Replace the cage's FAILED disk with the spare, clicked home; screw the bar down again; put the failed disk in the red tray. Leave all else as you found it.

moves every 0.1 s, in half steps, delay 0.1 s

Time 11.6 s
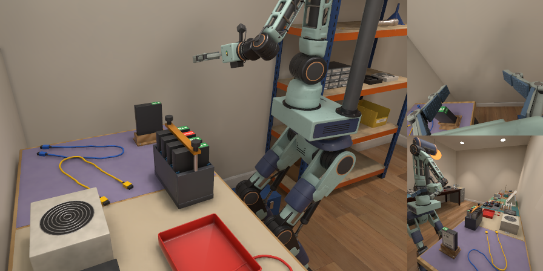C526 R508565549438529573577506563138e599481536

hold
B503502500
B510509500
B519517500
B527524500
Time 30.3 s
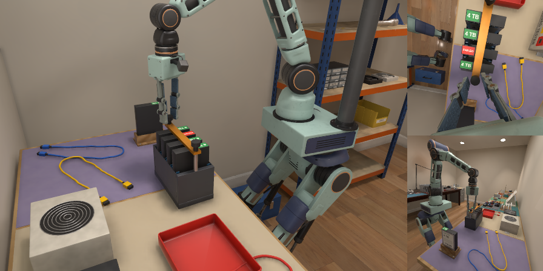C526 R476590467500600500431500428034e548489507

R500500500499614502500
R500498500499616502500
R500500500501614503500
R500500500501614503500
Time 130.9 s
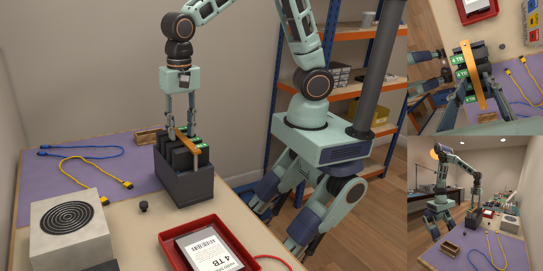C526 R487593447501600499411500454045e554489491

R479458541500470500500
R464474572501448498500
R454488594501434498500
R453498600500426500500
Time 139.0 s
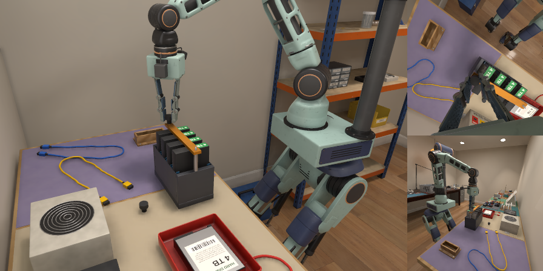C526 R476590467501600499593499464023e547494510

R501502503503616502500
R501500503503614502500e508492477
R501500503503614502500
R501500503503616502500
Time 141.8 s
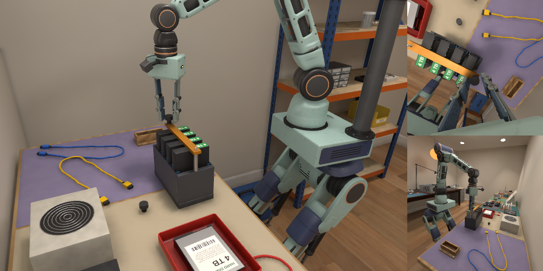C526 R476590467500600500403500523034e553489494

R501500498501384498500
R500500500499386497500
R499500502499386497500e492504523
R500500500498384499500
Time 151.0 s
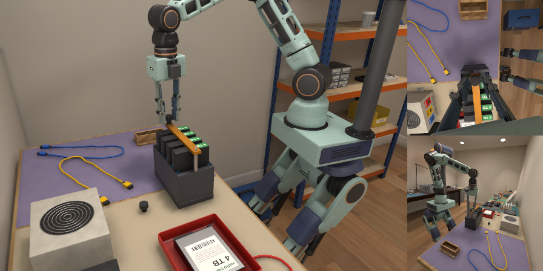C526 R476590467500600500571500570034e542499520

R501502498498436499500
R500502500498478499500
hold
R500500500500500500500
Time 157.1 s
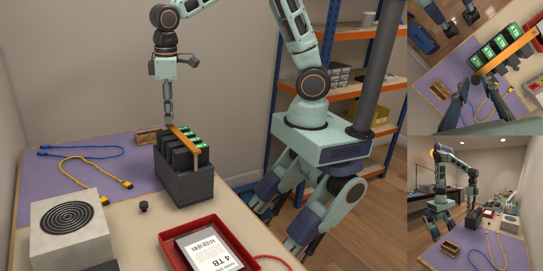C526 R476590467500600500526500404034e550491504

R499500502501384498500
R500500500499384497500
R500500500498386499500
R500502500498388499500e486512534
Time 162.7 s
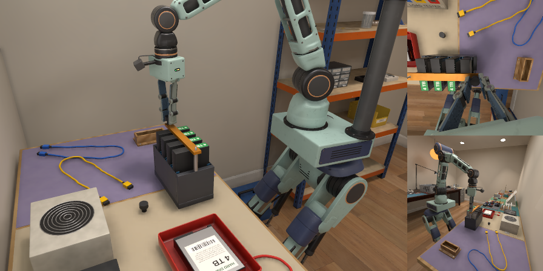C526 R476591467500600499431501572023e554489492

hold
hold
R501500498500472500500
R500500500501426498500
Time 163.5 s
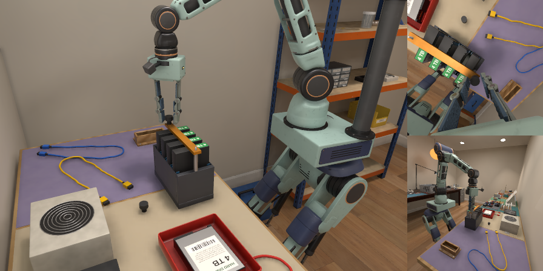C526 R476591467500600500401500512034e553489493

R500500500501386498500
R500500500500386500500
R500500500499384497500
R500500500499386497500e490506522
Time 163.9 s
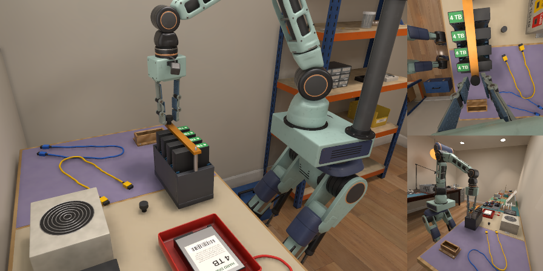C526 R476591467499600500427500431034e552490497

R498500499498386499500
R500500500498386499500
R500500500501386498500
R500500500501386498500e490508527
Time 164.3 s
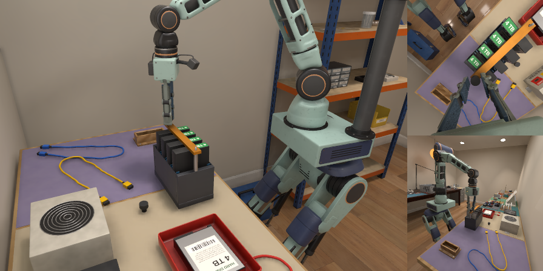C526 R476591467500600500516500401034e550491503

R500500500499386497500
R500500500499386497500
R501500498498386499500
R500500500500386500500e490512531
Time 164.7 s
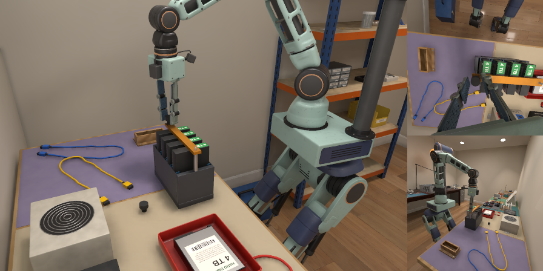C526 R476591467500600500580500440034e548493507

R500502500501384498500
R500502500499386497500
R500500500498386499500
R500500500498384499500e483522539
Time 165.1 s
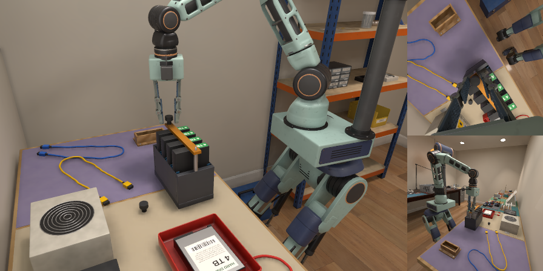C526 R476591467500600500597500523034e545496514

R501500498499384497500
R500502500501384498500
R500500500500412500500e483524530
R500500500500460500500
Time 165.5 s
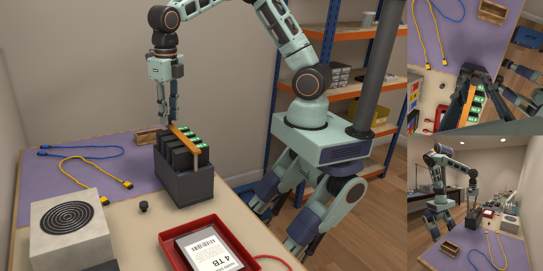C526 R476591467500600500544500590034e541501522

hold
hold
R501500498498500499466
hold
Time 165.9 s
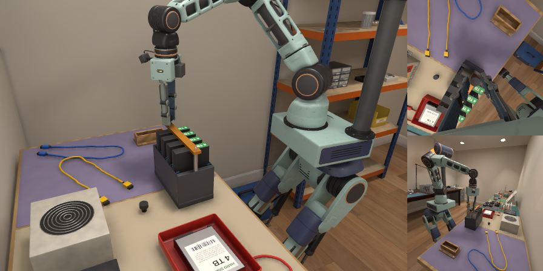C526 R476591467500600500528500596034e540502524

hold
hold
hold
hold
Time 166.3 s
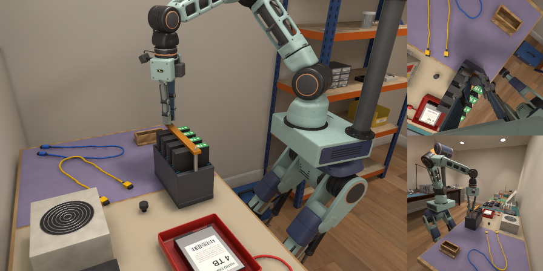C526 R476591467500600500527500596023e540503524

R498500499500508500500
R500500500502548501500
R500500500502592501500
R500500500502612501500
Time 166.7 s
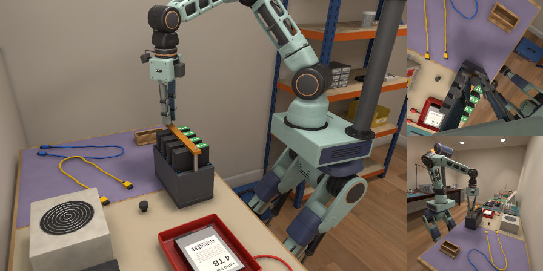C526 R476591467500600500542500591023e541501523

R500500500502614501500
R499500502503616502500
R499500502503614502500e516482467
R499500502503614502500
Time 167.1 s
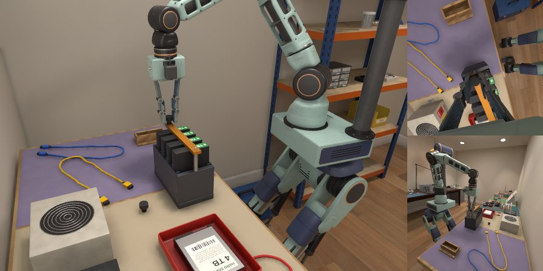C526 R476591467501600499596500527023e545496514

R499500502501614503500
R499500502502614504500
R499500502503616502500
R501498503503616502500e511490476
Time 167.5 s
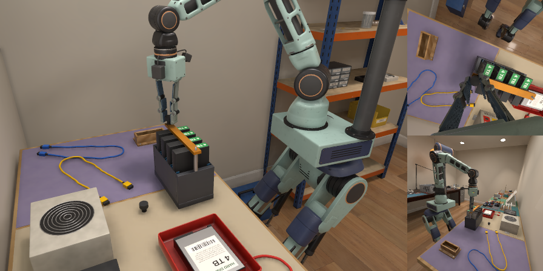C526 R476591467501600499583499444023e548493507

R501498503503614502500
R501498503503616502500
R501498503503614502500
R501498503503616502500
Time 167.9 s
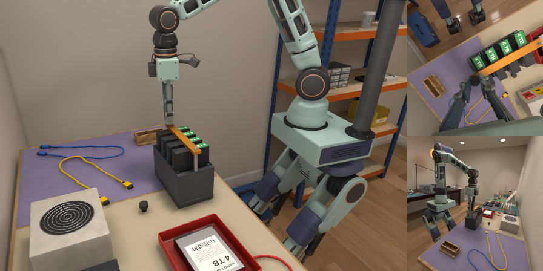C526 R476591467501600499511499401023e550491502

R501500503503614502500
R499500502503614502500
R499500502504616500500e502498485
R499500502503614499500
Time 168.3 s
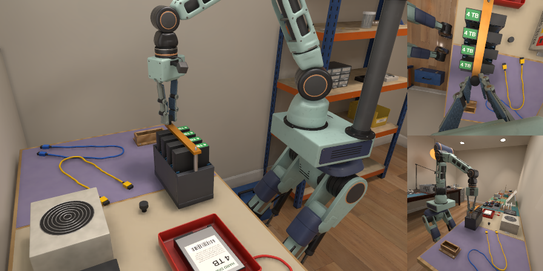C526 R476591467500600499430499428023e552490497

R499500502502616501500
R499500502502616501500
R499500502502616501500
R499500502502616501500
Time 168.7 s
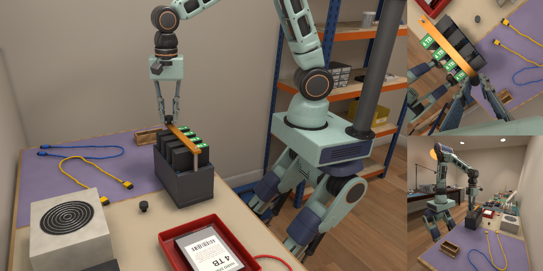C526 R476591467500600499400500506023e553489494

R499500502502608501500
R499500502502566501500
R499500502502522501500
hold
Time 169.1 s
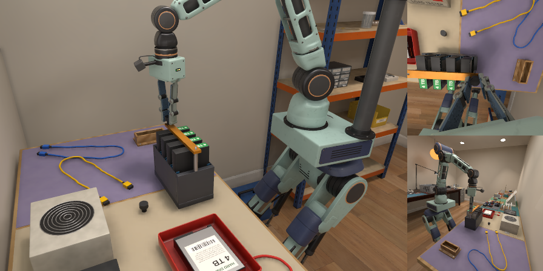C526 R476592467500600499429501571023e554489491

hold
R499500502502500501522
hold
hold
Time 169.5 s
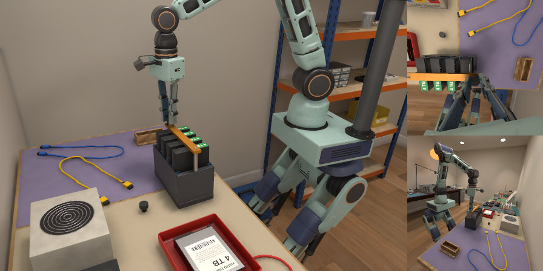C526 R476592467500600499431501572023e554489491

hold
hold
hold
R500496500
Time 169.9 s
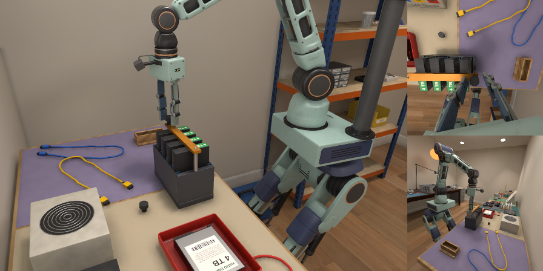C526 R476592467500600500431500572045e554489491

R499474497500496500500
R498454489500490500500
R489454458500470500500e491506499
R476466423501446498500
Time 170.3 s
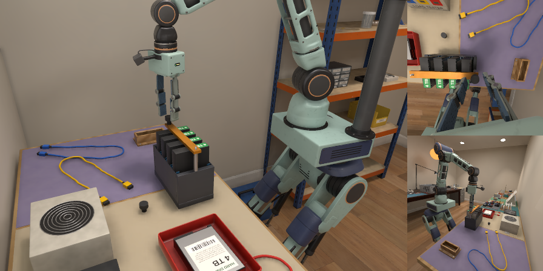C526 R475586466500600500428500570045e555488491

R468486401501430498500
R468496390500418500500
R468502387500414500500
R467504389500416500500
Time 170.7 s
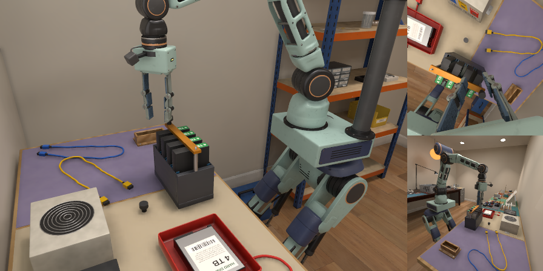C526 R470581446500600500403500526045e546494486

R468514390500416500500
R470528398500416500500
R479562425498416499500
R487596456498416499500e456544491
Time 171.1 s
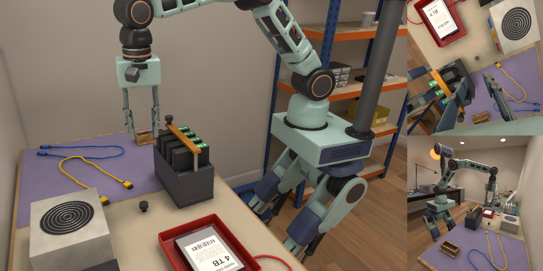C526 R464584423500600501407500463045e533506475

R494612484498416499500e461536509
R498612499498418499500e467532515
R502606501500426500500e470534514
R502590501500442500500e475532510
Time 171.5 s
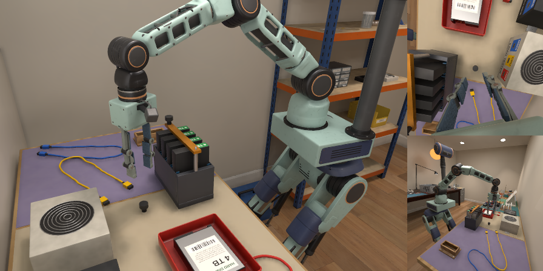C526 R462607417501600500448501415045e523515474

R502570501498462499500
R499546502497482501500
R499524502
hold
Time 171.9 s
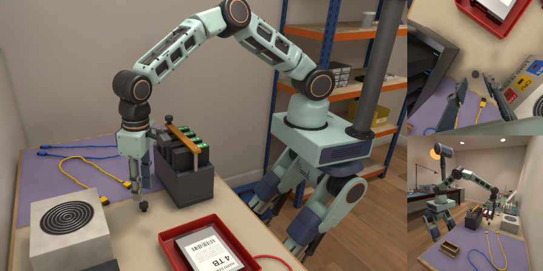C526 R462623417500600500476500403045e519521476

hold
hold
hold
R501524498
R501548498
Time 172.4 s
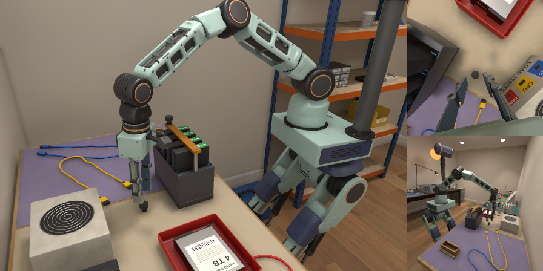C526 R462624417500600500476500403045e519521476

R501550498
R500536500
R500518500
R500506500
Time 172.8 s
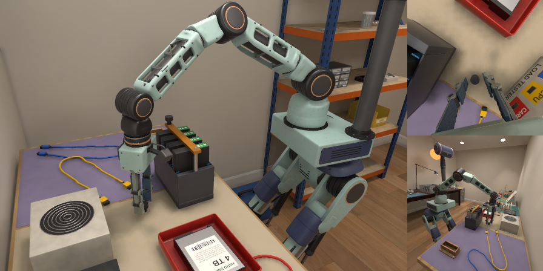C526 R462633417500600500476500403045e517525474

hold
hold
hold
R500500500500500500460
R500500500500500500460
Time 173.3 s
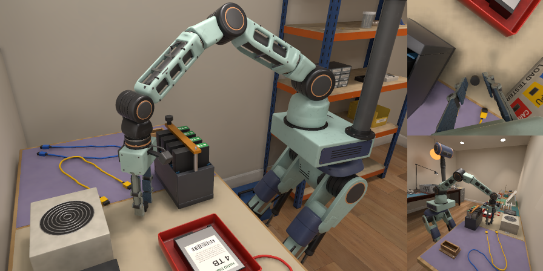C526 R462634417500600499476499403045e516525474

R500500500500500500460
R500500500500500500464
hold
hold
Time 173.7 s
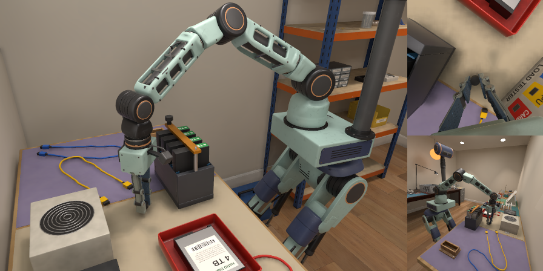C526 R462634417500600499476499403023e516525474

hold
hold
R500486500500496500500
R500464500500492500500
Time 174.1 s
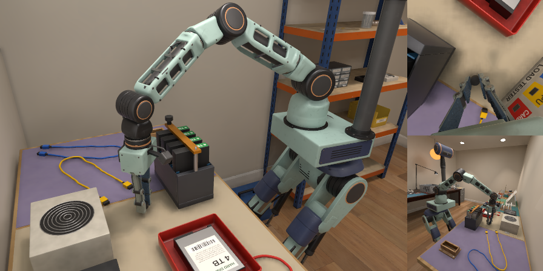C526 R462633417500600500476500403023e516525474

R500442500501472498500
R500428500501440498500
R500426500501418498500e503486525
R498424499501404498500
